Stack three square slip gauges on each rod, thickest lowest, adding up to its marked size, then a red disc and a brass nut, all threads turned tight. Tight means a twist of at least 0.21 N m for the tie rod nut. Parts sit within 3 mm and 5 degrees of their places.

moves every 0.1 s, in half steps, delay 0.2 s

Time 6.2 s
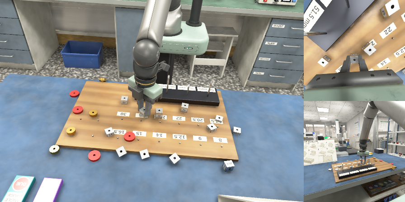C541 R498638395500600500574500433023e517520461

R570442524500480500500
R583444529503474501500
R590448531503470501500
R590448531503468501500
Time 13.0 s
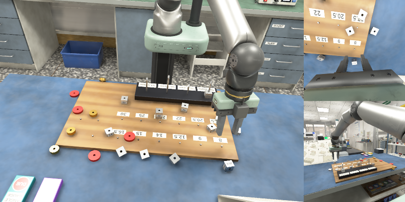C541 R559625358502599487599500513038e539539450

R502534469496498500500
R503524488
R501512497
hold
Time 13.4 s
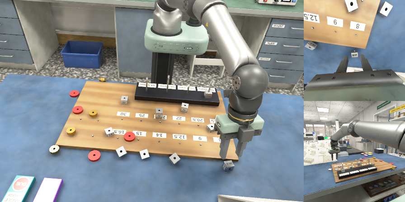C541 R560632345503599483598500518038e540560443

hold
hold
R500506504490500498500
R499514507481498497500
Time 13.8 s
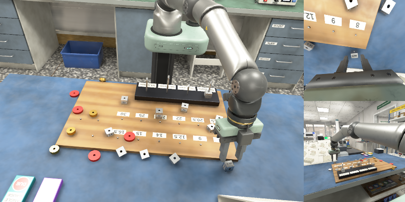C541 R560634345503598483598500517038e540561442

R499520503481498497500
R501532493486500497500
R502532490
R501522493497500499500
